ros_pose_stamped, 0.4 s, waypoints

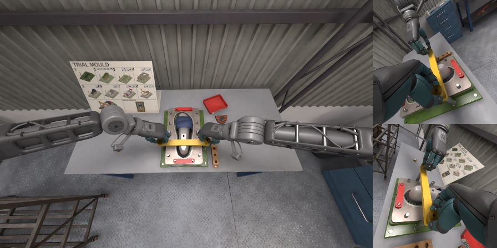R 412 -95 135, -1 1 -100, 51 86 0, 22, tips 12 26 124, 24 63 125, 6 63 125, -10 43 56. L 411 120 136, 0 0 -100, -13 99 0, 22, tips 16 -27 124, 23 -66 125, 6 -64 125, -10 -43 55. Base. Head 0 63. Camera 223 0 673, 45 0 -89, 0 -100 0
right_pose: {position: {x: 0.4118, y: -0.0946, z: 0.1348}, orientation: {x: -0.264, y: -0.965, z: -0.002, w: 0.007}}
right_gripper: {position: 0.0222}
right_thumb: {thumb_x: 0.0124, thumb_y: 0.0259, thumb_z: 0.1240}
right_index: {index_x: 0.0240, index_y: 0.0629, index_z: 0.1253}
right_middle: {middle_x: 0.0062, middle_y: 0.0632, middle_z: 0.1254}
right_ring: {ring_x: -0.0100, ring_y: 0.0428, ring_z: 0.0557}
left_pose: {position: {x: 0.4106, y: 0.1204, z: 0.1359}, orientation: {x: 0.068, y: -0.998, z: 0.000, w: 0.002}}
left_gripper: {position: 0.0222}
left_thumb: {thumb_x: 0.0165, thumb_y: -0.0275, thumb_z: 0.1242}
left_index: {index_x: 0.0233, index_y: -0.0657, index_z: 0.1253}
left_middle: {middle_x: 0.0064, middle_y: -0.0637, middle_z: 0.1254}
left_ring: {ring_x: -0.0102, ring_y: -0.0429, ring_z: 0.0554}
base: {forward: 0.0000, left: 0.0000, turn_left: 0.000}
head: {pan: -0.002, tilt: 1.103}

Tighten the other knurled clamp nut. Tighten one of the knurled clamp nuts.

right_pose: {position: {x: 0.4100, y: -0.0947, z: 0.1348}, orientation: {x: -0.445, y: -0.895, z: 0.002, w: 0.006}}
right_gripper: {position: 0.0071}
right_thumb: {thumb_x: 0.0189, thumb_y: 0.0527, thumb_z: 0.1141}
right_index: {index_x: 0.0216, index_y: 0.0495, index_z: 0.1204}
right_middle: {middle_x: 0.0052, middle_y: 0.0489, middle_z: 0.1183}
right_ring: {ring_x: -0.0100, ring_y: 0.0424, ring_z: 0.0557}
left_pose: {position: {x: 0.4099, y: 0.1197, z: 0.1358}, orientation: {x: -0.296, y: -0.955, z: 0.000, w: 0.001}}
left_gripper: {position: 0.0072}
left_thumb: {thumb_x: 0.0162, thumb_y: -0.0539, thumb_z: 0.1147}
left_index: {index_x: 0.0215, index_y: -0.0527, index_z: 0.1214}
left_middle: {middle_x: 0.0058, middle_y: -0.0492, middle_z: 0.1189}
left_ring: {ring_x: -0.0102, ring_y: -0.0427, ring_z: 0.0558}
base: {forward: 0.0000, left: -0.0001, turn_left: 0.000}
head: {pan: -0.003, tilt: 1.102}
